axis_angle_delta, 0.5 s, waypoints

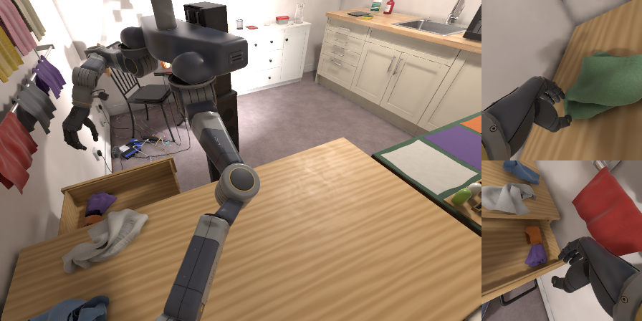R 386 -149 932, 0 0 -100, 90 44 0, 40, tips 15 19 124, 21 74 125, 4 75 125, -13 75 122, -28 77 109. L 517 700 808, 1 7 -100, -85 -52 -5, 38, tips 15 -21 124, 21 -73 126, 4 -73 125, -13 -74 122, -28 -76 109. Base. Camera 362 766 1449, -46 -58 -67, -77 64 -3

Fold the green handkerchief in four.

right position: 0.0 0.0 0.0; rotation: 0.97 0.23 0.05 0.1; gripper: 4.0; thumb: 0.0 0.0 0.0; index: 0.1 0.0 0.0; middle: 0.0 -0.1 0.0; ring: 0.0 0.1 0.0; little: 0.0 0.1 0.0
left position: 0.1 -0.5 -1.5; rotation: -0.04 0.06 -1.00 0.2; gripper: 3.7; thumb: 0.0 -0.1 0.0; index: 0.0 0.0 0.0; middle: 0.0 0.0 0.0; ring: 0.0 0.1 0.0; little: 0.0 0.1 0.0
base: 0.0 0.0 0.0
